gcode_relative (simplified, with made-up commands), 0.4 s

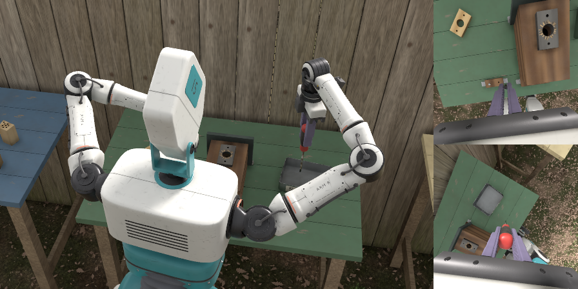R 440 -290 364, 0 0 -100, -88 -47 0, 29. L 361 104 175, 1 -1 -100, 13 -99 1, 10. Base. Camera -804 -384 1489, 69 21 -69, 30 -95 0

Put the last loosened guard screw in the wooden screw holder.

T1 G91 G1 X0.0 Y0.0 Z0.0 A0.0 B0.0 C0.0 S0.0
T2 G91 G1 X-23.0 Y23.2 Z-82.8 A0.0 B0.0 C0.0 S0.0
